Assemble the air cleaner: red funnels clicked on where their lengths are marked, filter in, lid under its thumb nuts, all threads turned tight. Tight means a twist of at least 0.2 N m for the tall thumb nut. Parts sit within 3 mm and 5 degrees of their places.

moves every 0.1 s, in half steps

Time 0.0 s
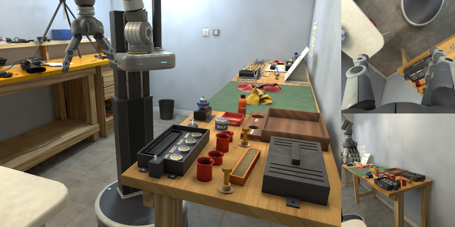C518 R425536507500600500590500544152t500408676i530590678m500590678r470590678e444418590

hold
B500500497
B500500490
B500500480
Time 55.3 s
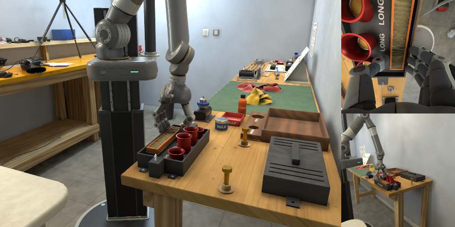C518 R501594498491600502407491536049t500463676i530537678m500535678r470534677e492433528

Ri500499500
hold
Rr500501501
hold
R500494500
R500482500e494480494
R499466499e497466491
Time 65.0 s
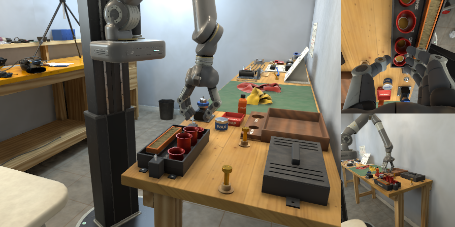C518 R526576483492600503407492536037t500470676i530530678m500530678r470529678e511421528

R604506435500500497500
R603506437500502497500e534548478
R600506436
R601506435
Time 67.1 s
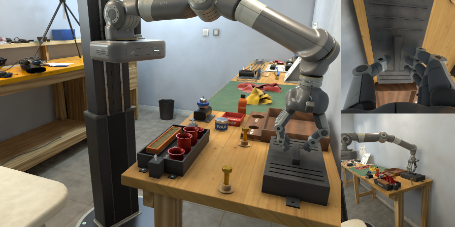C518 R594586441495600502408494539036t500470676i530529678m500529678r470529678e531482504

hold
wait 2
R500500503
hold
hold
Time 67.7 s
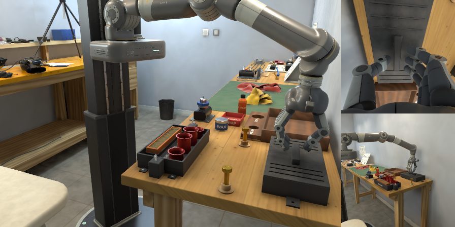C518 R594586442495600502408494539036t500470676i530529678m500529678r470529678e531482504

hold
R500506500
R499514501
R499520501
R500520500
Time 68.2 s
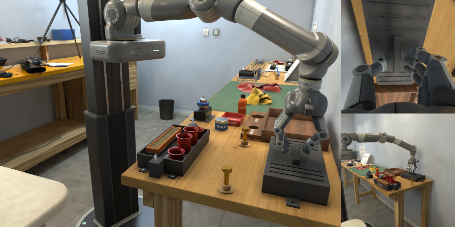C518 R594588442495600502408494539036t500470676i530529678m500529678r470529678e531484504

R500516500
R500514500
R500508500
hold
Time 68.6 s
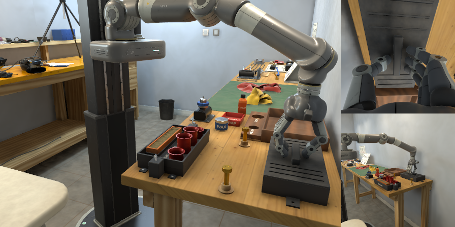C518 R594592442495600502408494539036t500470676i530529678m500529678r470529678e531487503

hold
hold
Rt500504500i500496500m500497500r500496500
Rt500505500i500495500m500496500r500495500
Rt500505500i500495500r500495500
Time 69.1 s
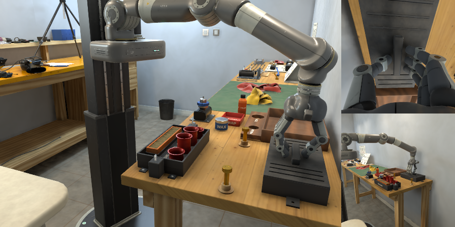C518 R594591442495600502408494539031t500472676i530526678m500527678r470526678e531486503

Rt500505500i500495500m500496500r500495500
Rt500505500i500495500m500496500r500495500
Rt500505500i500495500m500496500r500495500
Rt500499500i500495500m500496501r500495500
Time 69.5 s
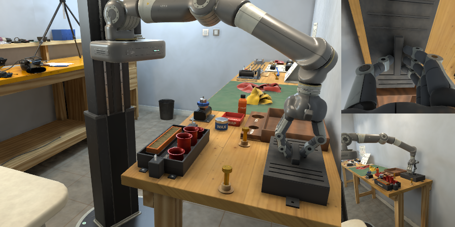C518 R594591442495600502408494539022t500477676i530520678m500522678r470520678e531486503

Rt500499500i500495500m500496501r500498500
Ri500501500m500496500r500500499
Rm500494500
Rm500494500
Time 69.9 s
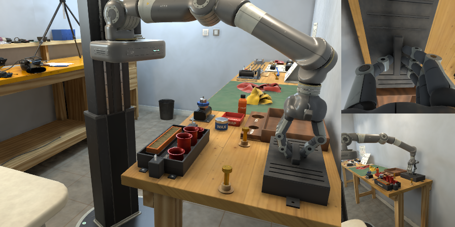C518 R594591442495600502408494539020t500475676i530520678m500518679r470519678e531486503

Rt500507498i500495499m500497499r500497500
Rt500518493i500489497m500492496r500491498
Rt500527488i500485495m500487494r500486496
R500498500t500528487i500486495m500485494r500486495
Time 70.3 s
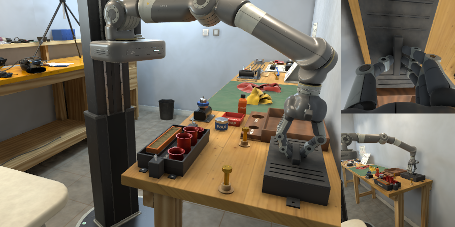C518 R594591442495600502408494539016t500477676i530517678m500517678r470517678e531487503

R499484501i500486495m500485494
R496464501
R486438505
R470420512r500486495
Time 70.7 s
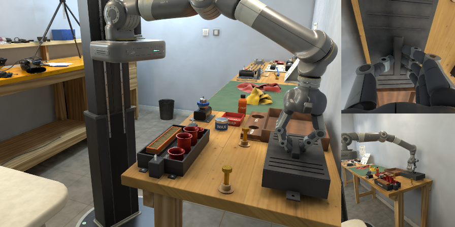C518 R593585442495600502408494539016t500478675i530517678m500517678r470517678e531478505

R452420519
R436434526
R422448531
R412456535
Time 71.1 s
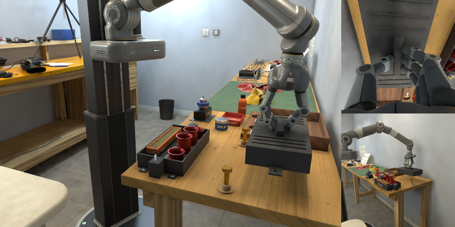C518 R580570447496600502408495540016t500478675i530517678m500517678r470517678e528453513

R405466540
R399474539
R399482539
R399488539
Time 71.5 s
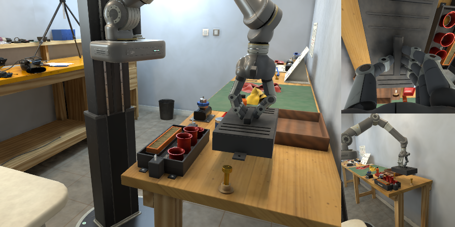C518 R558564456496600502408495539016t500478675i530517678m500517678r470517678e519433520

R400492541
R399494539
R399496539
R399498539
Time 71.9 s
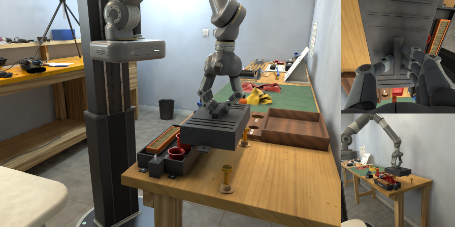C518 R535563465496600502408495539016t500478675i530517678m500517678r470517678e510421524

R400500538e453462504
R400504538e453466498
R405512537e462474495
R415520535e470484490
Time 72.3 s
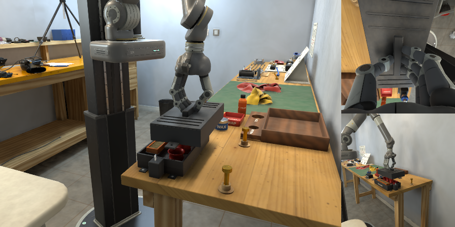C518 R513565474496600502408495540016t500478675i530517678m500517678r470517678e499413524

R439524526e482496484
R467526512
R487520504
R499510501
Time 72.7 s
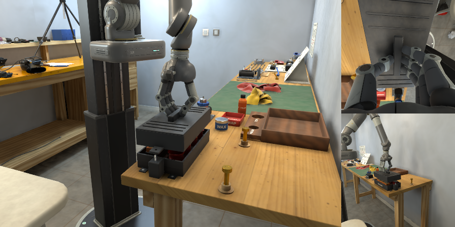C518 R504571477495600502408495539016t500478675i530517678m500517678r470517678e497414520

R500504500
hold
hold
R501500504499500501500
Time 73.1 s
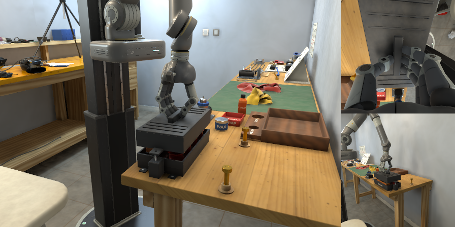C518 R504571477495600502408494540016t500478675i530517678m500517678r470517678e498414519

R503500511
R501500510499500501500
hold
R500504500
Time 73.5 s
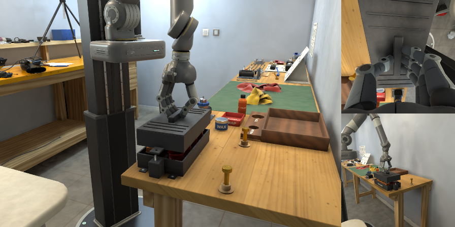C518 R504572479494600501408494539016t500478675i530517678m500517678r470517678e499414521

R500512500
R500518500
R500522500
R500526500
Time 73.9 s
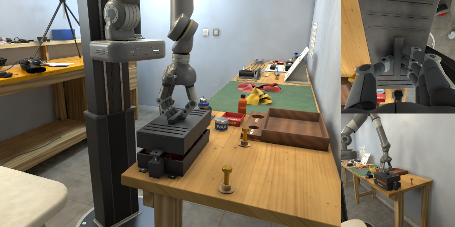C518 R504574479494600501408494540015t500479675i530517678m500517678r470517677e500416519

R500528500
R499530501
R497528503
hold
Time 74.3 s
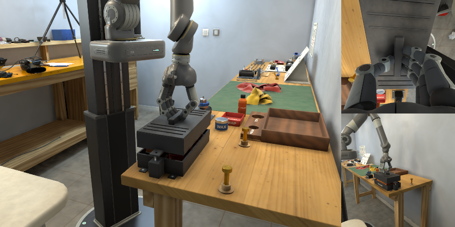C518 R505574479495600501408495540015t500480674i530518678m500518678r470518678e500416519

hold
R497514503
R497504503
R499504501
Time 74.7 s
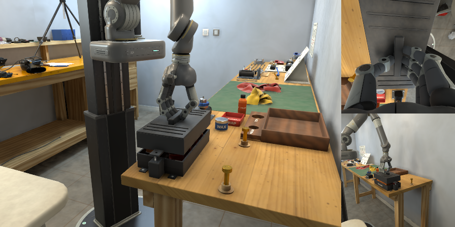C518 R505574479494600501408494539015t500479674i530518678m500518678r470518678e500416519

R499506501
hold
hold
hold
R499506501499498501500
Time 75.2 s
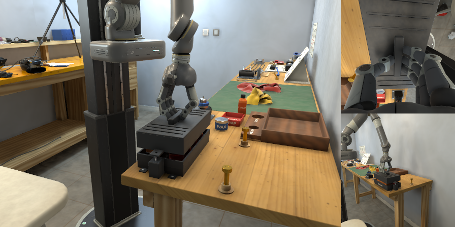C518 R505574479494600501408494539015t500479674i530518678m500518678r470518678e500416519

R501506501497498503500
R501500501
R500494500
R499498501
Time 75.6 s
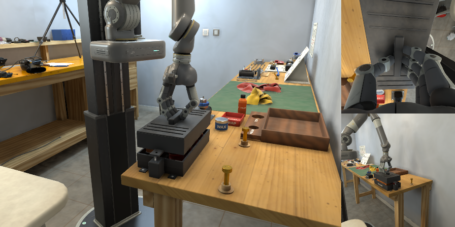C518 R505574479493600500408494539016t500479674i530518678m500518678r470518678e501416521

R499508501
R500520500
R500528500
R500534500
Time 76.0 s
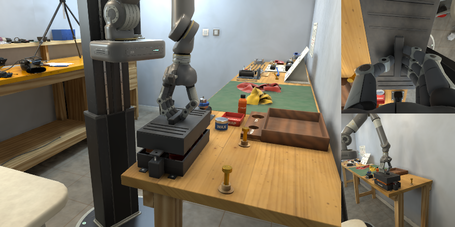C518 R505574479494600500408494539015t500480674i530518678m500518678r470518678e501416520

R499536501
R499538501
hold
hold
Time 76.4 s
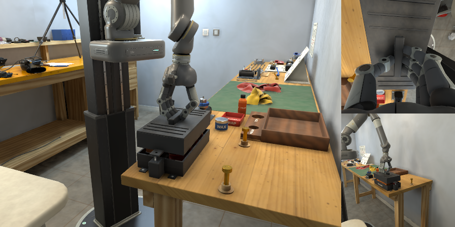C518 R505574479494600500408495539015t500480673i530519678m500519678r470519677e501416519

R499522501
R499510501
hold
hold
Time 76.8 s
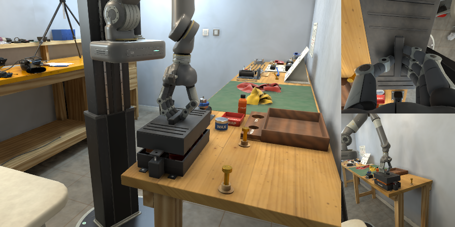C518 R505574479493600500408494539015t500480674i530519678m500519678r470518678e501416520

hold
hold
hold
R500512500499500501500
R500512500496500501500
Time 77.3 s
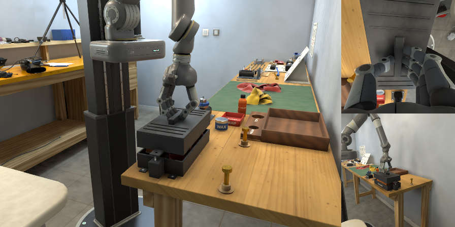C518 R505574479493600500408494539015t500480674i530519678m500519678r470519678e501416521

R500506500
R500500500
R501504499
R501508499
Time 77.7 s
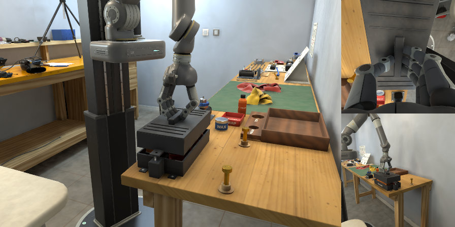C518 R505574479493600499408494539016t500480674i530519679m500519678r470518678e502416521

hold
R501508501
hold
R499508504
hold
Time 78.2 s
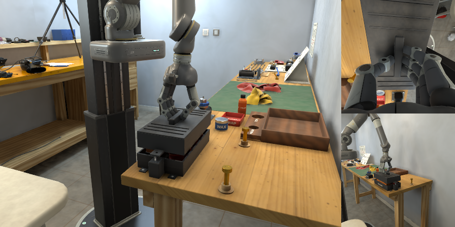C518 R505574479493600499408494539016t500480674i530519679m500519678r470518678e502416521

R497508503
R496508501
R496508499
R497508497
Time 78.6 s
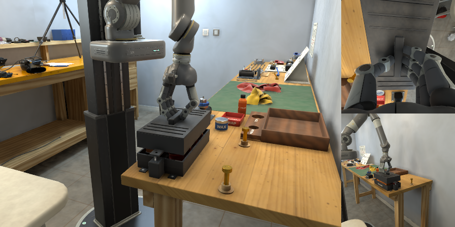C518 R505574479493600499408495539015t500480674i530519679m500519678r470518678e501416521

hold
R500508497
R501508499
R504508501
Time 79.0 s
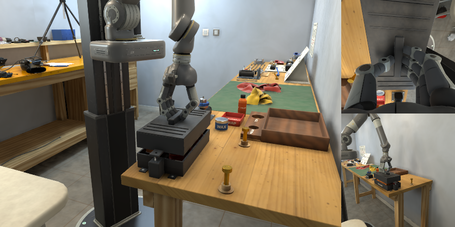C518 R505574478493600499408494539015t500480674i530519679m500519678r470518678e502416521

R503508503
R500510503
R497512503
R497524503
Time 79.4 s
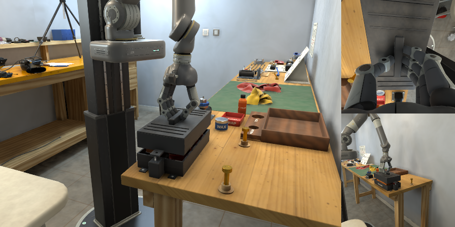C518 R505574478493600499408495539015t500480674i530519679m500519678r470518678e502416521

R499534501
R497540503
R497544503
hold
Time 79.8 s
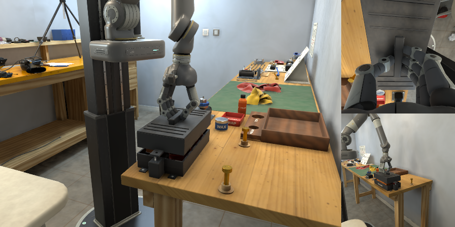C518 R505574478494600499408495539015t500480673i530519678m500518678r470518677e501416520

R497544503
hold
hold
R497530503
R497518503
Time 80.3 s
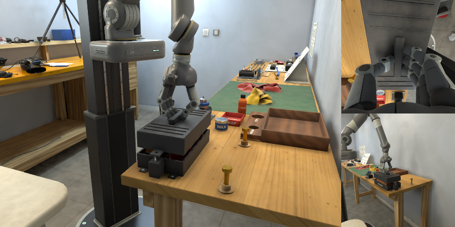C518 R505574478494600499408495539015t500480673i530519678m500518678r470518677e501416520

hold
hold
R499520501
hold
hold
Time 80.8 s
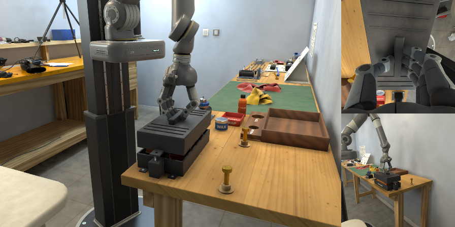C518 R505574478494600499408495539015t500480673i530519678m500518678r470518677e502416521

R497520503496498501500
R497518503494498503500
R497512503
R497508503
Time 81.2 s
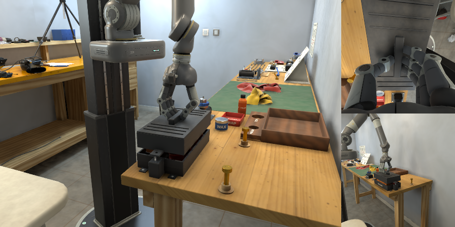C518 R505574479494600497408495538015t500479674i530519679m500518678r470518677e502416522

R499512501
R500516500
R501516501
hold
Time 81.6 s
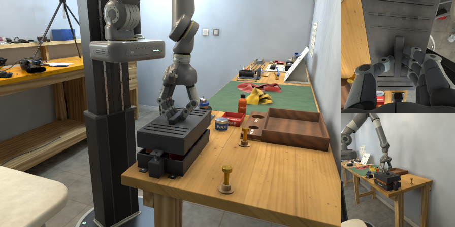C518 R505574479493600497408495538015t500479674i530519679m500518678r470518677e502416522

R501516504
R500516506
R497516506
hold
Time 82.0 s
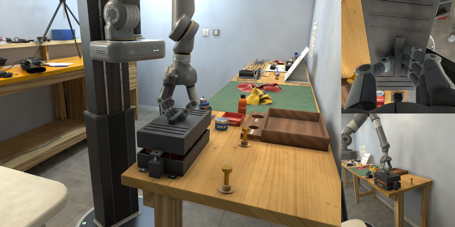C518 R505574479494600497408495538015t500479674i530519679m500518678r470518677e502416522

R496516504
R494516503
R496516501
R497516500
R499516499
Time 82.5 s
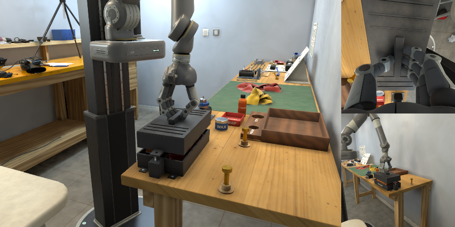C518 R505574479494600497408496538015t500479674i530519679m500518678r470518677e501416521

R500516500
R501516501
hold
R500518503
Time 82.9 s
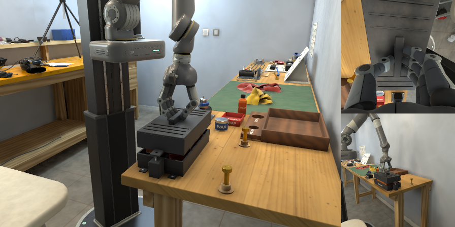C518 R505574479493600497408495538015t500479674i530519679m500518678r470518677e502416522

R497520503
R497532503
R497542503
R497548503
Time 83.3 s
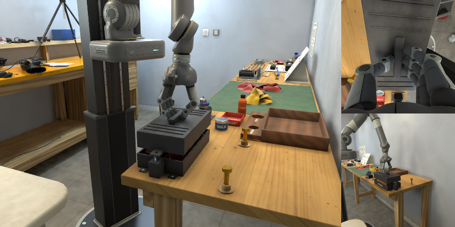C518 R505574479494600497408496538015t500480673i530519678m500518678r470518676e502416521

R497552503
R504500496500500500500
hold
hold
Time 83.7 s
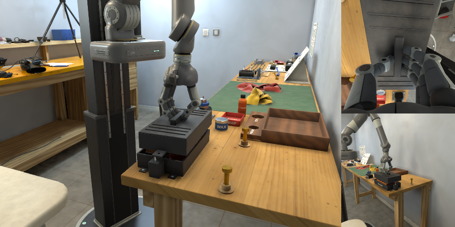C518 R506574478495600498408496538016t500479674i530519679m500518678r470518678e501416521

hold
hold
R500490500
R499480501
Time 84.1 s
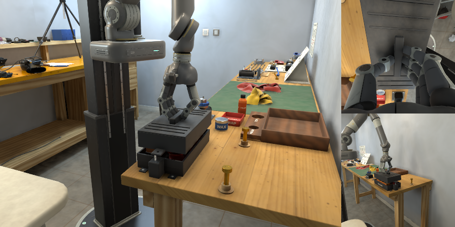C518 R506573478495600498408496538016t500479674i530519679m500518678r470518678e501415522

R499484501
hold
hold
hold
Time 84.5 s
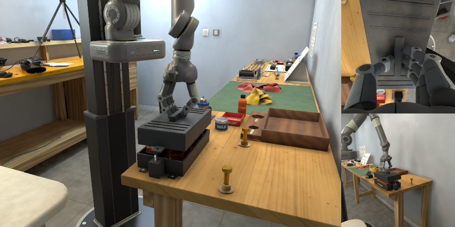C518 R506572478494600497408496538016t500480674i530519679m500518678r470518678e500414523

R500500500
hold
hold
hold
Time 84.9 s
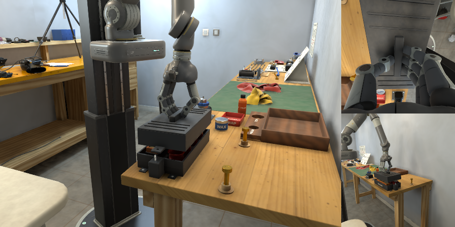C518 R506572478494600497408496538016t500480674i530519679m500518678r470518678e500414523

R499500504501500501500
R497502506
hold
R499500501
